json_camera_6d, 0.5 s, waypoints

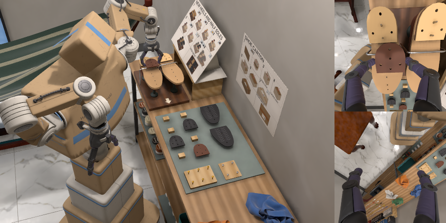R -222 158 1406, -2 70 71, 51 -61 61, 126, tips 0 -74 146, 0 74 147. L -88 -275 2280, -1 71 71, 95 -21 22, 67, tips 0 42 146, 0 -42 146. Base. Camera 1619, 1 -70 -72
{"right": {"position": [-0.222, 0.158, 1.406], "rotation": [-0.862, -0.372, 0.345, 0.507, -0.610, 0.609], "gripper": 0.126, "thumb": [0.000, -0.074, 0.146], "index": [0.000, 0.074, 0.147]}, "left": {"position": [-0.088, -0.275, 2.280], "rotation": [-0.308, -0.676, 0.669, 0.951, -0.213, 0.224], "gripper": 0.067, "thumb": [0.000, 0.042, 0.146], "index": [0.000, -0.042, 0.146]}, "base": [0.000, 0.000, 0.000]}

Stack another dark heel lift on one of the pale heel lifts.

{"right": {"position": [-0.222, 0.157, 1.406], "rotation": [-0.862, -0.372, 0.345, 0.507, -0.611, 0.608], "gripper": 0.126, "thumb": [0.000, -0.074, 0.146], "index": [0.000, 0.074, 0.147]}, "left": {"position": [-0.126, -0.310, 2.333], "rotation": [-0.308, -0.681, 0.664, 0.951, -0.213, 0.223], "gripper": 0.053, "thumb": [0.000, 0.038, 0.145], "index": [0.000, -0.036, 0.146]}, "base": [0.000, 0.000, 0.000]}
